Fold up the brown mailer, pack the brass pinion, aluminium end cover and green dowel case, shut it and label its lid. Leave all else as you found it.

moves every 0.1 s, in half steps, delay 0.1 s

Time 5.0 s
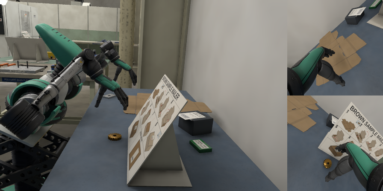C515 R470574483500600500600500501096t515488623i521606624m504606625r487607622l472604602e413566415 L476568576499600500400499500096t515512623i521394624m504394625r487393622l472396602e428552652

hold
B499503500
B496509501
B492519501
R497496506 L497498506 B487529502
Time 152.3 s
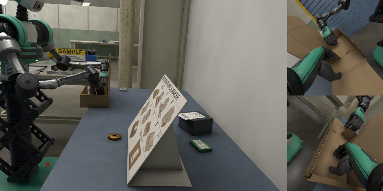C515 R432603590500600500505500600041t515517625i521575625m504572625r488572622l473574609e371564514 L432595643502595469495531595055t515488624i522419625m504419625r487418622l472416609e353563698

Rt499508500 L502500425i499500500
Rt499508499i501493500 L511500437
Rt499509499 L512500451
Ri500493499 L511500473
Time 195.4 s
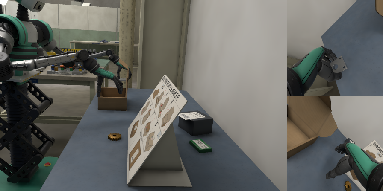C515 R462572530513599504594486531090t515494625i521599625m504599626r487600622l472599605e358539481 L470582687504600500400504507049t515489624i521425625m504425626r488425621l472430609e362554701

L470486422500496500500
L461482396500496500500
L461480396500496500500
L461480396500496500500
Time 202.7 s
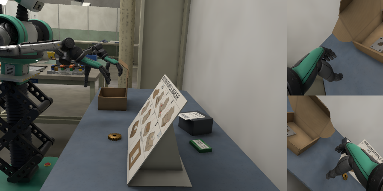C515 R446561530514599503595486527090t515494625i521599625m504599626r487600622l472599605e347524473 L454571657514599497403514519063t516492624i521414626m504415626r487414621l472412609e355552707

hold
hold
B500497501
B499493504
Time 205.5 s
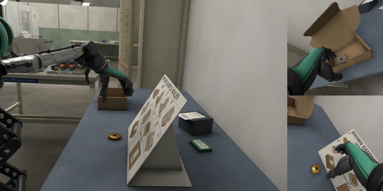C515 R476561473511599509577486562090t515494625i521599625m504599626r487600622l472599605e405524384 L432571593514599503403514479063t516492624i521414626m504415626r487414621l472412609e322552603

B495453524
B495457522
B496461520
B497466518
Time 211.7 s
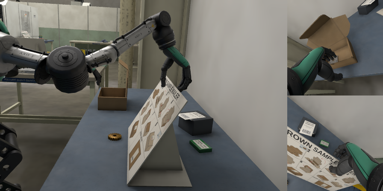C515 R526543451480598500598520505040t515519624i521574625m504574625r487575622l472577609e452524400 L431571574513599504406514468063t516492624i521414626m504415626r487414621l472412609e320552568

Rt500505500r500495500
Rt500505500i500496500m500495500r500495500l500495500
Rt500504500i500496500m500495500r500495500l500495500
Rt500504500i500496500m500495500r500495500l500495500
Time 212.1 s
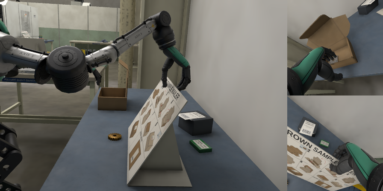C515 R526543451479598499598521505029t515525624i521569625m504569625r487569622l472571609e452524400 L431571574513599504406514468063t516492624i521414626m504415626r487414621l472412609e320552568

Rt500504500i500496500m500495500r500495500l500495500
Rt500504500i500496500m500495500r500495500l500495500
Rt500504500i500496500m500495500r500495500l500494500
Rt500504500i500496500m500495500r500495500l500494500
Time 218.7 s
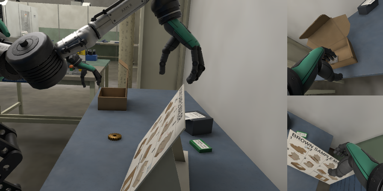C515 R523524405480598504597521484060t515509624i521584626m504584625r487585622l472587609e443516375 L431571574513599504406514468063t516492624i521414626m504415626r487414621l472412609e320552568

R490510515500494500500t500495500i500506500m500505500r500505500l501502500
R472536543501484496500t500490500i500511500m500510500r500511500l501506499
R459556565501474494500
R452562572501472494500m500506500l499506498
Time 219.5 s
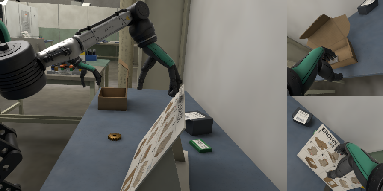C515 R509541424485599500598515510081t515499624i521594626m504595625r487596622l472596607e436520366 L431571574513599504406514468063t516492624i521414626m504415626r487414621l472412609e320552568

R452562574502472496500
R452562572503472494500
R452560574503472494500e495506495
R452562574503472494500e498510500
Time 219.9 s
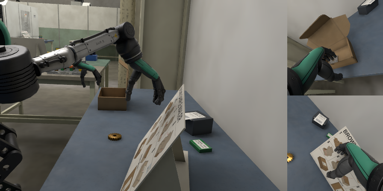C515 R499555441489599498594511532081t515499624i521594626m504595625r487596622l472596607e434522364 L431571574513599504406514468063t516492624i521414626m504415626r487414621l472412609e320552568

R452560574503472494500e501522506
R452564574503472494500
R452562574503472494500
R452562574503472494500
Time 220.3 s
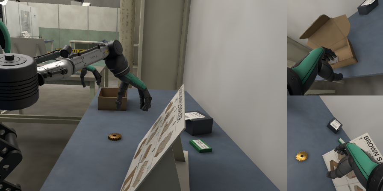C515 R489567455494600498586506550081t515499624i521594626m504595625r487596622l472596607e435528367 L431571574513599504406514468063t516492624i521414626m504415626r487414621l472412609e320552568

R452562572503472494500
R452562572503472494500
R450562574503470494500
R450562574503470494500
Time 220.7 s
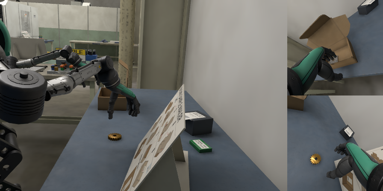C515 R479580470498600499575502566081t515499624i521594626m504595625r487596622l472596607e436537373 L431571574513599504406514468063t516492624i521414626m504415626r487414621l472412609e320552568

R460548557503478494500
R480524530
R495506507
R500500500500500500500
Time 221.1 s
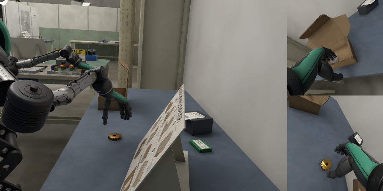C515 R474586477500600500568500573081t515499624i521594626m504595625r487596622l472596607e436543377 L431571574513599504406514468063t516492624i521414626m504415626r487414621l472412609e320552568

hold
hold
R498530502502500498500
R494562501504500497500
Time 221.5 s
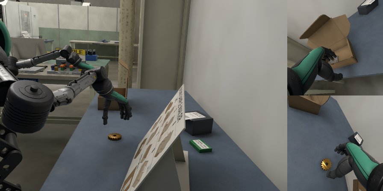C515 R474586477500600500568500573081t515499624i521594626m504595625r487596622l472596607e436543377 L431571574513599504406514468063t516492624i521414626m504415626r487414621l472412609e320552568

R492574501
R496560499502500496500
R498550502
R500542500
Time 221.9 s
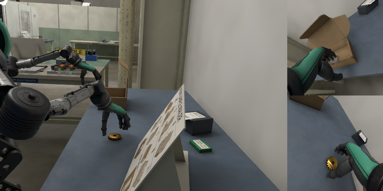C515 R473599478502600502568497573081t515499624i521594626m504595625r487596622l472596607e433547377 L431571574513599504406514468063t516492624i521414626m504415626r487414621l472412609e320552568

R500526500
hold
hold
Rt500503500i500498500m500497500r500498500l500498501
Rt500509500i500493500m500492500r500492500l500493502
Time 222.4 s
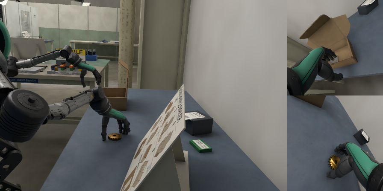C515 R473603478502600502568497573081t515499624i521594626m504595625r487596622l472596607e432549377 L431571574513599504406514468063t516492624i521414626m504415626r487414621l472412609e320552568

Rt500513500i500489500m500488500r500489500l500489502
Rt500514500i500489500m500488500r500489500l500490501
Rt501513500i500489500m500488500r500488500l500489500
Rt501512500i500489500m500488500r500488500l500487500
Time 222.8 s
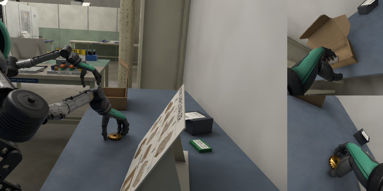C515 R473603478502600502568497573060t514508624i521583626m504582625r487584622l472584609e432548377 L431571574513599504406514468063t516492624i521414626m504415626r487414621l472412609e320552568

Rt501512500i500489500m500499500r500488500l500494500
Rt500499501i500494500m500503500r500495500l500495500
Rt500503500i500498499m500497499r500495500l500497500
Rt501511499i499496499m500494499r500498499
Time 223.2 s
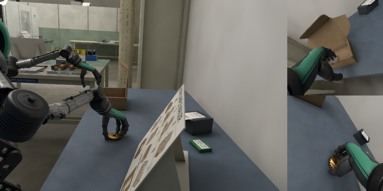C515 R473603478502600502568497573050t515511625i522573626m504579626r487573622l472574609e432548377 L431571574513599504406514468063t516492624i521414626m504415626r487414621l472412609e320552568

Rt501519497i499492498m500492498r500497499
Rt502522497i499491498m500494499r501497499
R500500498t501523497i500490498m500492499l500499500
R500488500l500498500
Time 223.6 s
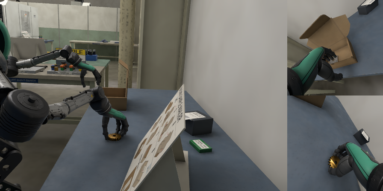C515 R473603478502600502568497573046t515513624i521572625m504577625r487572622l472572609e432548377 L431571574513599504406514468063t516492624i521414626m504415626r487414621l472412609e320552568

R500472500m500491498
R502448500i499490498
R500430500t500521496i499490498m501488497r500497499l500497500
R500416500
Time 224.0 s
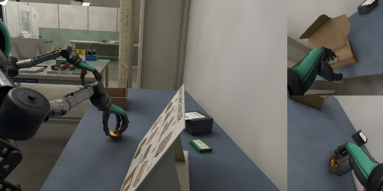C515 R473597478503600502568496573043t516516625i521569625m503577626r488571622l472570609e432547376 L431571574513599504406514468063t516492624i521414626m504415626r487414621l472412609e320552568

R498416500
R500442500
R500476500
hold
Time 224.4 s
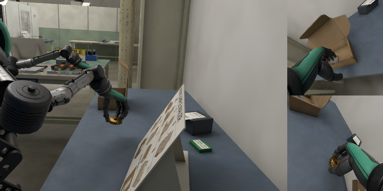C515 R473584478503600502568496573042t516515625i521569625m504576626r487571621l472567609e435543376 L431571574513599504406514468063t516492624i521414626m504415626r487414621l472412609e320552568

R500498500
Rt499521495i499492498r500498500
L487482506503500494500t499506500i500494500m500494500r500494500l500495499
L463452521506498483500t499511500i500489500m500488500r500488500l500491497
L443426533509498475500t500516500i500484500m500484500r500487500l500489495
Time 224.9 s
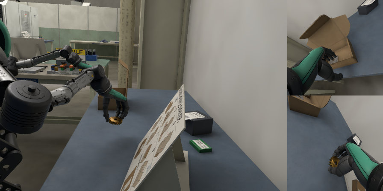C515 R473584478503600502568497573042t515515624i521569625m504576626r487571622l472567609e435543376 L430569575516599506407517468068t515495625i521411626m504412626r487411622l472409608e316551569

L437416538510498471500t500515498i500488499m500485499r500489500l501492496
L437416536510498471500i500492498m500490499r500492500l500493496
L439418534510498473500i500496499r500493500l499493497e406446494
L441420533510500473500t500502500e420480476
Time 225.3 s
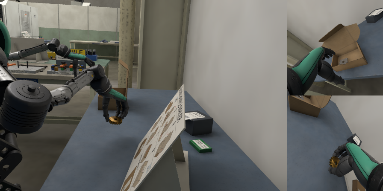C515 R473584478503600502568496573042t515515624i521569625m504576626r487571622l472567609e435543376 L419555582532594512412535468096t515510623i521397625m504395625r487398622l473402606e300542570

Re502492498 L441420535510500473500l499495497e437520458
Rt499521496r501497499 L437422536510498473500
L436420540510496473500
L436422540510496473500
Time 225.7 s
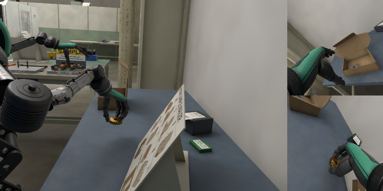C515 R473584478503600503568496573042t515515624i521569625m504576626r487571622l472567609e435542376 L409538588550585518420553471096t515512623i521394624m504394625r487393622l472396602e287543563

L437422538510496473500l500501501
L437422538510496473500
L439424538510496473500l500500501
L452438530509498477500
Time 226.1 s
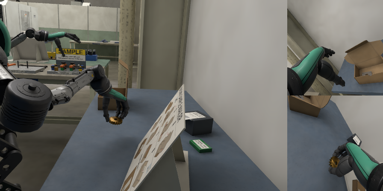C515 R473584478503600502568496573042t515515624i521569625m504576626r488571622l472567609e435542376 L397522595564572525433569474096t515512623i521394624m504394625r487393622l472396602e283551554

L474468517
hold
L500500500l500498499
hold
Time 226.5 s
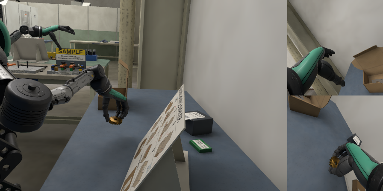C515 R473584478503600502568496573042t515515624i521569625m504576626r488571622l472567609e435542376 L390514599571564529440577476096t515512623i521394624m504394625r487393622l472397603e283554551

hold
B501500496
B502500489
B503501480
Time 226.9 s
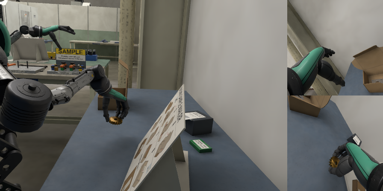C515 R473584477503600502569496573042t515515624i521569625m504576626r488571622l472567609e435542375 L391514599571564528440577477096t515512623i521394624m504394625r487393622l472396602e284554552

B504502472
B506502463
B507502455
B509502448
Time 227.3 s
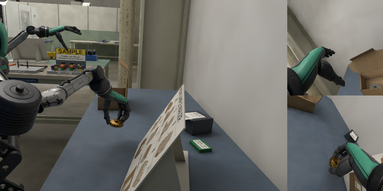C515 R476584468503600502574496567042t515515624i521569625m504576626r488571622l472567609e428542368 L405514596573564522438577482096t515512623i521394624m504394625r487393622l472395602e295554559

B510502441
B511502435
B511503429
Rt498521496m501488496r500497500 B512503423
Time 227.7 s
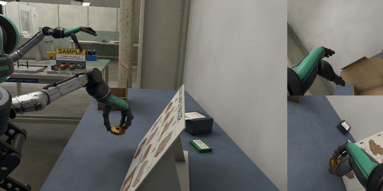C515 R479584448503600502585496553042t515515624i521569625m504576626r488571622l472567609e414542358 L430514587576565509436576492096t515512623i521394624m504394625r487393622l472395602e317554569

B513503418
Ri500493499 B514503415
B514504413
Rt500521496m500488497r500496499 B515503411
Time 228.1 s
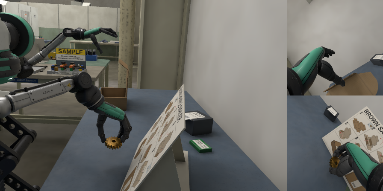C515 R478584422503600501594496533042t513515624i521568625m505576626r487571622l472567609e394542348 L461514568576564492436576507096t515512623i521394624m504394625r487393622l472395602e348554576

B515503409
B515503409
B514504409
B514503411
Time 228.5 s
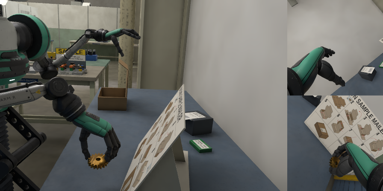C515 R471584397503600500599497511042t513515624i521568625m504576626r487571622l472567609e376542344 L487514543572565476439576521096t515512623i521394624m504394625r487393622l472395602e374554576

B514503413
B514503416
Rt501521496 B513504420
B512503424
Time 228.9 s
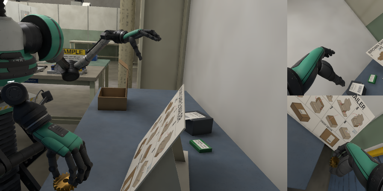C515 R457584372504600499599496487042t513515624i521568625m504576626r487571622l472567609e352542344 L508514510564565459446576535096t515512623i521394624m504394625r487393622l472395602e406554569

B512503430
B511502436
B509502443
B508502449
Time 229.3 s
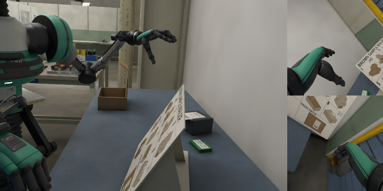C515 R442584355503600499595496468042t514515624i521568625m504576626r487571622l472567609e333542348 L519514480555565447454576545096t515512623i521394624m504394625r487393622l472395602e431554558

B507502457
B506502465
B504501474
Rt502521496r501496499 B503501482
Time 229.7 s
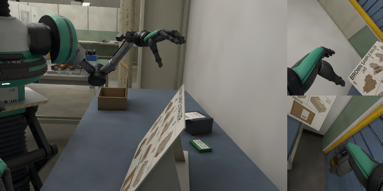C515 R430584346503600498590496456042t514515624i521568625m504576626r487571622l472567609e322542352 L522514460548565441460576550096t515512623i521394624m504394625r487393622l472395602e445554549

B501500491
hold
hold
hold
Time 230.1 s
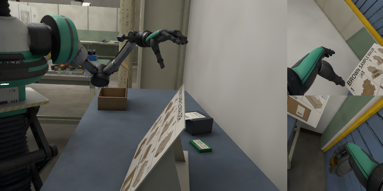C515 R427584344503600498588496453042t515515624i521568625m504576626r487570622l472567609e319542353 L523514455546565439461576552096t515512623i521394624m504394625r487393622l472395602e448554546

hold
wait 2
Rt499522496m500488496
E512500
E538500
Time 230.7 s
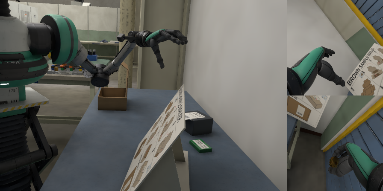C515 R427584344503600498588496453042t515515624i521568625m504575626r487570622l472567609e319542353 L523514455546564439461576552096t515512623i521394624m504394625r487393622l472395602e448554546

E568500
E588500
E586500
E562500
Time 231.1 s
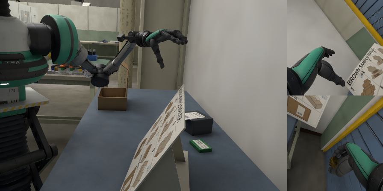C515 R427584344503600498588496453042t515515624i521568625m503575626r487570622l472567609e319542353 L523514455546564439461576552096t515512623i521394624m504394625r487393622l472395602e448554546

hold
hold
hold
hold
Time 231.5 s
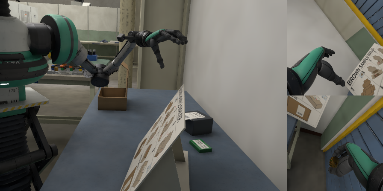C515 R427584344503600498588496453042t515515624i521568625m503575626r487570622l472567609e319542353 L523514455546564439461576552096t515512623i521394624m504394625r487393622l472395602e448554546

hold
hold
L534522509513506507500
L569544517525510512500
L590558522532514516500
